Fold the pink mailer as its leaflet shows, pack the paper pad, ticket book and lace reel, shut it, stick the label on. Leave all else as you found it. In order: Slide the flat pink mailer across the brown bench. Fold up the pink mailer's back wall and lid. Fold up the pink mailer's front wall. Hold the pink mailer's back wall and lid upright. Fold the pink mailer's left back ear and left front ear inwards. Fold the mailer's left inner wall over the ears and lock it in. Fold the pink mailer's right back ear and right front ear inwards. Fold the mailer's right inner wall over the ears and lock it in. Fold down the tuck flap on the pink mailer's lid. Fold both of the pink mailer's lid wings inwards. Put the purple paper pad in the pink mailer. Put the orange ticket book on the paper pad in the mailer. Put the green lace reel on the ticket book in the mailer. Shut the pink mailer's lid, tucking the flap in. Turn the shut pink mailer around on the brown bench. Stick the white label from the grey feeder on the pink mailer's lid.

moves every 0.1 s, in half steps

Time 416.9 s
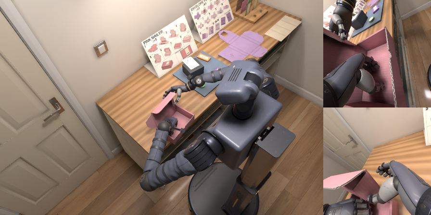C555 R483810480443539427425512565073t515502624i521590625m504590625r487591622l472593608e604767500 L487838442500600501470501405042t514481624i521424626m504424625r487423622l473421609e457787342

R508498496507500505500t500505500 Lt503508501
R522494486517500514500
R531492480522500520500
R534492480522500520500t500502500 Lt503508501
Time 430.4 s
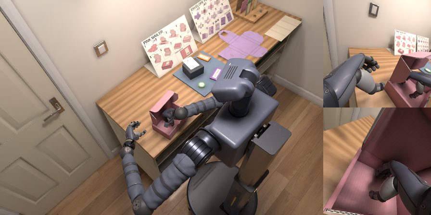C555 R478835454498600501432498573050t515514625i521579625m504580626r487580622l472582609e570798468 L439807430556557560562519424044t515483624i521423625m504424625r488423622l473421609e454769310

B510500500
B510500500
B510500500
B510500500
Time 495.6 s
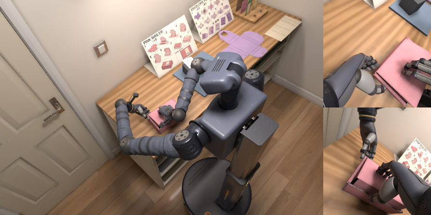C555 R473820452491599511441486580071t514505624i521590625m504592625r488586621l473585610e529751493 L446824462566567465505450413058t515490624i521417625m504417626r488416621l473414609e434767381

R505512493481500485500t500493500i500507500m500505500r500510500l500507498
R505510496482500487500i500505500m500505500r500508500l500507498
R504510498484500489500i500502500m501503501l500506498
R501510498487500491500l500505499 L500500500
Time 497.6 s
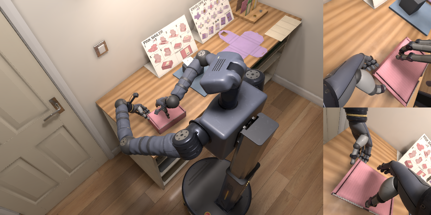C555 R471813461500600500441500580096t515490623i521604625m504604625r487604621l471603603e536745502 L446824462566567465505450413058t515490624i521417625m504417626r488416621l473414609e434767381

hold
hold
R511498498505498506500t500508501i500494501m500495500r500495500l500497502 L501498508502516501500t500504500i500496500m500496500r500496500l500496500
R522496493510494510500t500509501i500493501l501492504 L504498515504530505500t500507500i500493500m500493500r500493500
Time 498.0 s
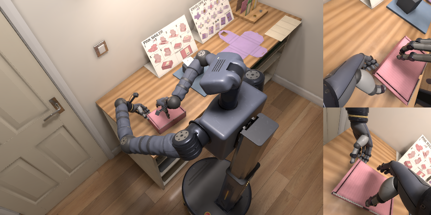C555 R472813461497600503440496580092t515494624i521600626m504601625r488602621l472601604e537745502 L446824463563567461498451413062t515492624i521414625m504415626r487414621l473411609e434767383

R527496492512492511500i500494500m500495500r500495500l500497502 L506498519505536506500
R526496494514492512500t500503500i500496500m500495500r500494500l500497501 L506498519505536506500l500498499
R525498493514494512500t500502500i499500500m500499500l500498501 L505498518505534506500l500498499
R524496490512494511500t500508501i500497501m500498501 L505498518505534506500
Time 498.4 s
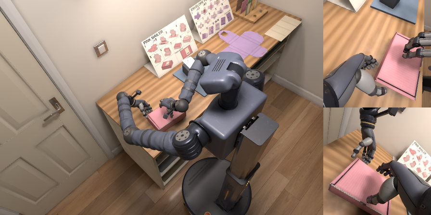C555 R478812460488599512437483575082t515500624i521596626m504597625r488595621l473595607e538746502 L447824466548572449478454414071t515496624i521410625m504410626r487409621l473408608e438765394

R524496490512492511500t499500500i500499500m500498500 L504500515504534505500
R525498493515492510500t500498500m500497500e493496495 L506498516504536505500
R526498494515492510500 L507498517507536505500
R525496493512494511500 L509498519509534504500
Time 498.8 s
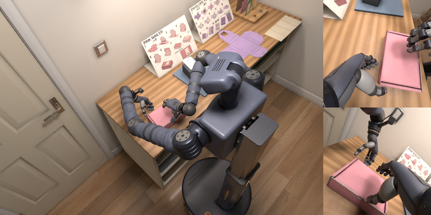C555 R483811459479596521434471569080t515499625i521594626m504595625r488595621l472596607e537745502 L447824470531576442457457421071t515497624i521410625m504410626r487409621l473408608e443762405

R525498493512494511500 L513502519510532502500
R526502494512492511500 L518504520513532499500
R528516502510492510500e512522504 L521504522514532498500
R528532509508494506500e528540509 L521502522515532496500
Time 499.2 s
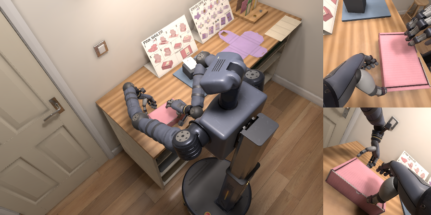C555 R488813458471592527433460563080t515499625i521595626m504594625r488595621l472596607e537748502 L451825474517581444439465429071t515497624i521410625m504410626r487409621l473408608e448761412

R527542517503496502500e541546514 L522504525517532497500
R522546520500496500500e546542515 L521506522519528494500
R513546524e539530515 L519510515522518489500
R504542525500498500500e534524511 L514514508525508481500
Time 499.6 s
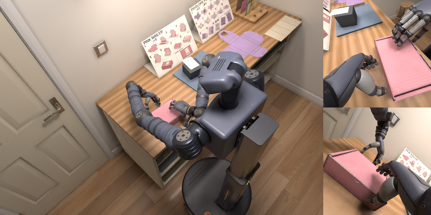C555 R492823463470591527432460561080t515499625i521595626m504594625r488595621l472596607e546757505 L455827479514588454425479437071t515497624i521410625m504410626r487409621l473408608e452762416

R500524514e521514508 L510516502528502478500
R499508504e509506501 L509514501527498479500
L507508500516498487500
hold
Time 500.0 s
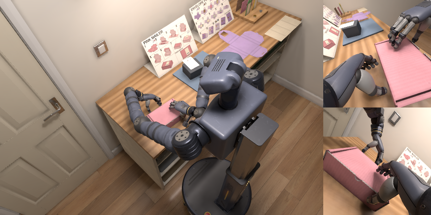C555 R492825464470591527432459561080t515499625i521595626m504594625r488595621l472596607e549758505 L457829480525592468424498435071t515497624i521410625m504410626r487409621l473408608e450767410

hold
hold
R497498500 L503500495500502500500
R495498504500502500500 L507500490
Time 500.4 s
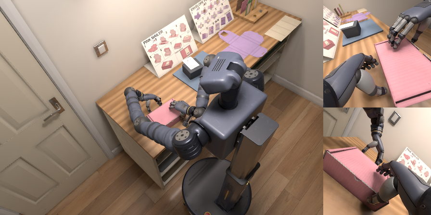C555 R491825465470591527432460561080t515499625i521595626m504594625r488595621l472596607e549758505 L458829479525592468423498436071t515497624i521410625m504410626r487409621l473408608e449767410

R497498508 L504500488500494500500
R501498513500498500500 L495500489500486500500
R502498521500496500500e526496516 L489500485500476500500e469510449
R503500527500496500500e541502519 L486500478500468500500e463512430
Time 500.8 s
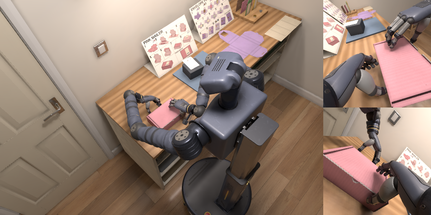C555 R491824468470592527431460560081t516498625i521595626m504594625r488595621l472596607e551757507 L456829476528592471433498426071t514496624i521410625m504410626r487409621l473408608e445770402

R504500529500496500500t499501500e540496520 L485500472500462500500e463516420
R501500530500494500500e529486518 L488500472501462498500
R497500532t499502500e522480518 L489500470501462498500
R495500531500496500500 L491500472500464500500
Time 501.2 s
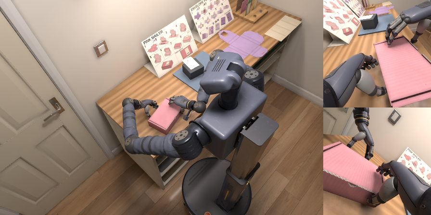C555 R491824475469592525429460558081t515499624i521595626m504594625r488595621l472596607e558755511 L454829471535592481456498410071t514496624i521410625m504410626r487409621l473408608e438773385

R494500530500494500500e530490513 L493500471500464500500
R491498530e538500512 L495500472500462500500t501501500
R489500529499496502500 L499500470500462500500
R488500528498494503500t500502500 L502500470500464500500t502501500
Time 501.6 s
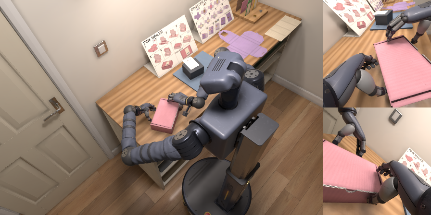C555 R489824481467592524427460555081t515499624i521595626m504594625r488595621l472596607e565754514 L453829465539592491482498402072t514497624i521410625m504410626r487409621l473408608e435774370

R485500529498492503500 L502502470498464499500
R483500527498492503500 L502502472500464497500
R482498526498494503500 L505500472501462498500
R480498525496494502500e505484506 L508500471500462500500
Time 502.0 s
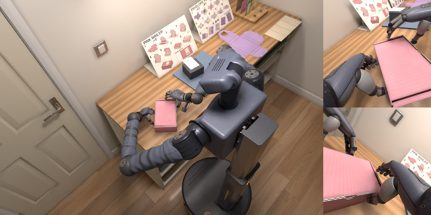C555 R485824487464591520425459552080t515500624i521595626m504594625r488595621l472596607e568751516 L454829459540591502510498400072t515497624i521410625m504410626r487409621l473408608e434773356

R477500523494494498500e503480507 L511500471500464500500t501500500
R474504523490494493500e497476505 L512500472500464500500
R470506523486494488500e489468505 L514500473500462500500
R469508520485494487500t501501500e483468503 L514500476500462500500
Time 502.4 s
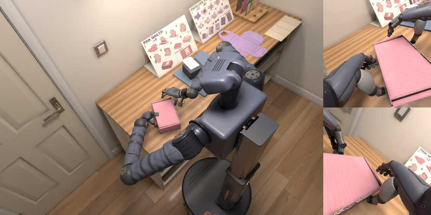C555 R479826491470595511420469551080t514500624i521595626m504594625r488595621l472596607e567746517 L457829453538592513536498407072t515497624i521410625m504410626r487409621l473408608e436773346

R467506519486494485500 L516500477500462500500
R466506518484494484500 L518500478501462498500
R465506515484494484500 L519500479501462498500
R466508513486494485500t501500501 L523500482500464500500
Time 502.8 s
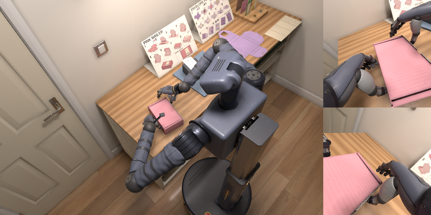C555 R473827494481598499415484550080t514500624i521595626m504594625r488595621l472596607e562739516 L460829449533591524560499420072t515497624i521410625m504410626r487409621l473408608e442779339

R468508512487496484500e465476490 L526502484500464500500e533534491
R471506514486496485500e468482490 L530502489498462499500e536538501
R474504516490494490500t502501500e479488492 L534500497498462499500
R479502520492496497500e485490494 L540500506500462500500
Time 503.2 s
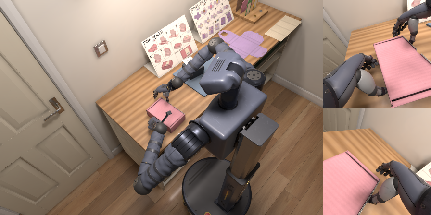C555 R467829497490599489412496547080t515499625i521595626m504594625r488595621l472596607e555735514 L466829447526591532580498440072t515497624i521410625m504410626r487409621l473408608e450787338

R486500524494496501500t502501500e492494497 L546502515499462502500
R490498532496496502500e502502501 L549502524499464502500
R494500540497496500500e509506504 L550502537500466500500
R498502548499496502500t500500499e515510506 L549502549498470499500
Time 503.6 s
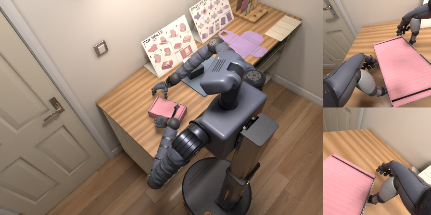C555 R465829504490598486411497545080t516500625i521595626m504594625r488595621l472596607e555735514 L476829454517591538593499462072t515497624i521410625m504410626r487409621l473408608e463800349

R503500556t499500500e515504506 L545502558498476499500t502499500
R511498561500498500500t499499500e515496506 L539502564500484500500
R517488566e521484508 L532500566500492500500t501499500
R524478568e525480510 L527500566
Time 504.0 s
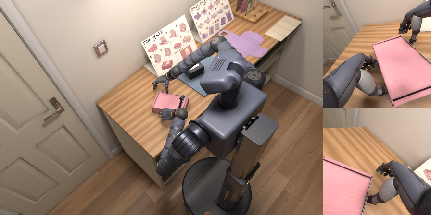C555 R467827518489598486410497544080t515499625i521595626m504594625r488595621l472596607e558734515 L483829467513591539596498472071t516496624i521410625m504410626r487409621l473408608e474806366

R525472566e529480511 L523500562
R521470561e528486509 L519500553t499500500
R517472546e526494508 L514500539
R512474532e527498507 L511500527500500500500
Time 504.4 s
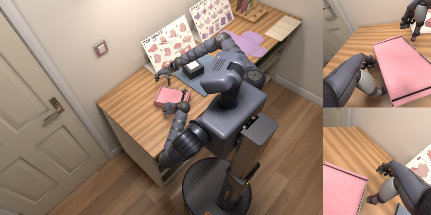C555 R471821529489598486410496544081t515499625i521595626m504594625r488595621l472596607e564731518 L487830477513591538596498472071t515496624i521410625m504410626r487409621l473408608e478806377

R509484516e518506505
Re506500502
L500500500
hold
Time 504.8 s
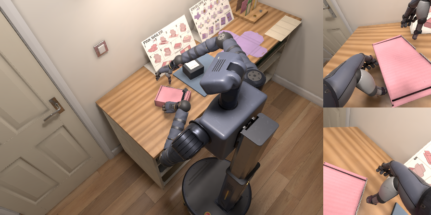C555 R472820530489598486410496544081t515499625i521595626m504594625r488595621l472596607e567731518 L488829478513591539596498472071t515496624i521410625m504410626r487409621l473408608e479806379

hold
R500500500
R507478493t500508500i500493500m500492500r500491500l500493502e521498505 L497480491
R518436481t500511500i500489500m500488500r500487500l500489502e546476510 L491444472e495496497
R538410470500502500500t500511500i500489500m500488500r500488500 L485416463499502502500e476492493
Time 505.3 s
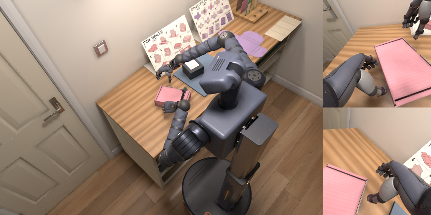C555 R474814529489598486410497544067t515506625i521588626m504587625r488587621l472588609e571729519 L486824476513591538596498472071t515496624i521410625m504410626r487409621l473408608e478806378

R560412464500506500500t500509500i500496500m500495500r500495500l500494500 L483408461499506502500e466486503
R580434463498510499500t500503500i500496500m500496500r500497500 L472422466498514503500
R593458465497514498500t500503500i500496500 L457452467494524505500
R602474466497516498500i500498500 L450476467493532507500
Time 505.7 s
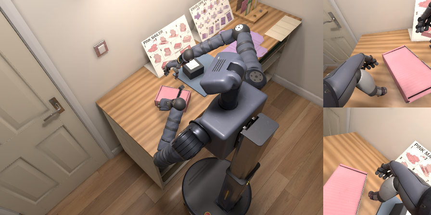C555 R489799521489598486414497550053t516513625i521581626m504580625r488580621l473582609e590721520 L480808468514593535593500463071t515496624i521410625m504410626r487409621l473408608e469803376

R604478466498516496500i500498500 L448484466493534507500
R606478464498516496500t500504500i500497500m500498500 L448486463493534507500
R607478465498516496500t499500500i500499500m499500500e605502471 L448484463491534509500e435460447
R584484471497512498500m500501500 L448486466491534509500
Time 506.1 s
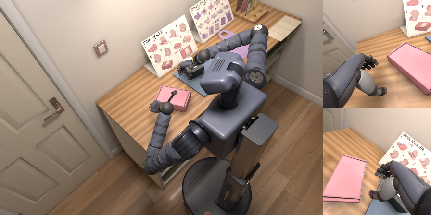C555 R512794514488598487421499561048t515516625i521578626m504579625r488580621l472582609e614722516 L469805460517595525580502440071t515496624i521410625m504410626r487409621l473408608e455796365

R542494485497506498500m500501500 L447486468493534507500
L447488468491534506500
L445488467491534506500
L446488465493534507500
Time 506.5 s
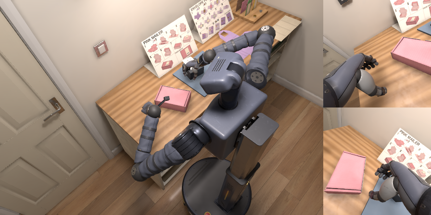C555 R517793513489598486422500563050t515514625i521579626m504580625r488580621l472582609e619723514 L458803453517597515562501422071t515496624i521410625m504410626r487409621l473408608e445786353

L451484466493532507500
L463488472494526505500
L482494487
hold
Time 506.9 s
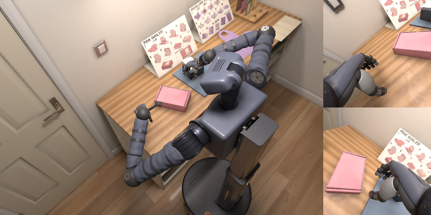C555 R517793512489598486422500563050t515514625i521579626m504580625r488580621l472582609e619723514 L450800447515598508547500412071t515496624i521410625m504410626r487409621l473408608e439778345

hold
hold
B500500502
B500500506
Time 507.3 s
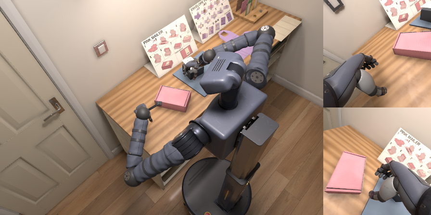C555 R517793513489598486422500563050t515514625i521579626m504580625r488580621l472582609e619723514 L450800447515598508547500412071t515496624i521410625m504410626r487409621l473408608e440778345

B500500513
B500500520
R498500499 L498500499 B500500527
B500500533
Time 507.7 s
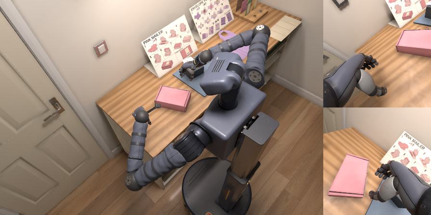C555 R510793510490598485419500558050t515514625i521579626m504580625r488580621l472582609e612723517 L447800441515598509552500415071t515496624i521410625m504410626r487409621l473408608e442778339

R498498499 L500500497 B500500540
R498498499 L500500497 B500500546
R498500499 B500500551
R498500499 B500500556
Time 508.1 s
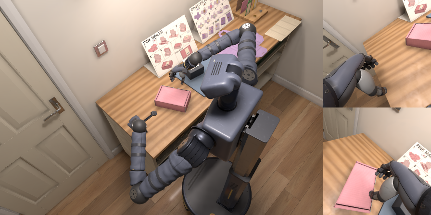C555 R494793503492598484412500547050t515514625i521579626m504580625r488580621l472582609e594723523 L441800425513598511563500422071t515496624i521410625m504410626r487409621l473408608e449778324

B500500561
B500500566
L500500497 B500500570
R500500497 B500500574
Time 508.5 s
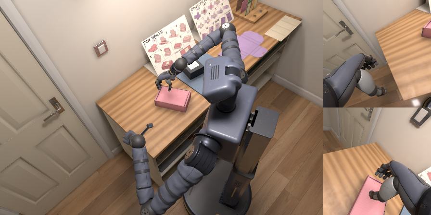C555 R473793488495598483404500529050t515514625i521579626m504580625r488580621l472582609e566723528 L435800402511598513577500436071t515496624i521410625m504410626r487409621l473408608e464778304

B500500577
B500500580
B500500582
B500500584
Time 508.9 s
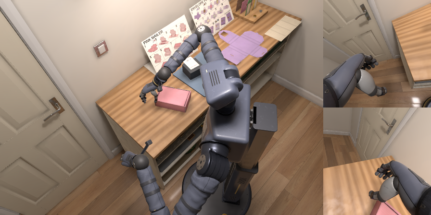C555 R451793465499598482400500505050t515514625i521579626m504580625r488580621l472582609e533723526 L435800372508598516590500456071t515496624i521410625m504410626r487409621l473408608e486778284

B500500585
B500500585
B500500585
B500500585
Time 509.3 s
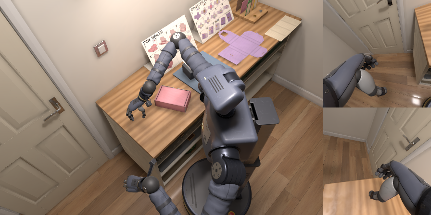C555 R435793435504598483402500480050t515514625i521579626m504580625r488580621l472582609e498723515 L443800342503598517598500480071t515496624i521410625m504410626r487409621l473408608e515778269

B500500585
B500500583
B500500580
B500500577
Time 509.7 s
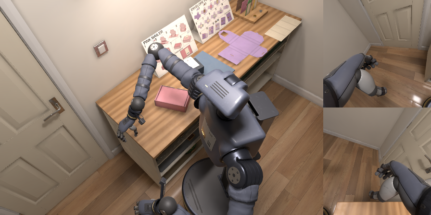C555 R427793403508598484410500456050t515514625i521579626m504580625r488580621l472582609e469723496 L458800315499598517600500505071t515496624i521410625m504410626r487409621l473408608e545778262

B500500574
B500500571
B500500567
B500500562
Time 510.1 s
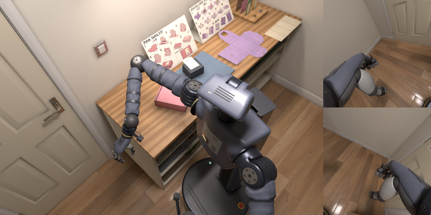C555 R426793375511598486421500438050t515514625i521579626m504580625r488580621l472582609e447723474 L475800295495598517597500526071t515496624i521410625m504410626r487409621l473408608e572778262

B500500557
L499500502 B500500551
B500500545
R499500502 B500500539
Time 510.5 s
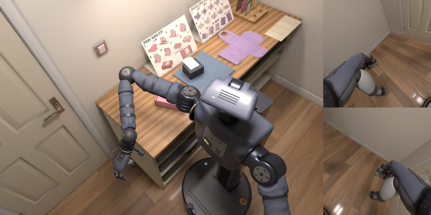C555 R430793354513598488432500427050t515514625i521579626m504580625r488580621l472582609e435723456 L491801283493598516591500541071t515496624i521410625m504410626r487409621l473408608e591778266

B500500534
B500500528
R500500503 L499498502 B500500521
B500500513
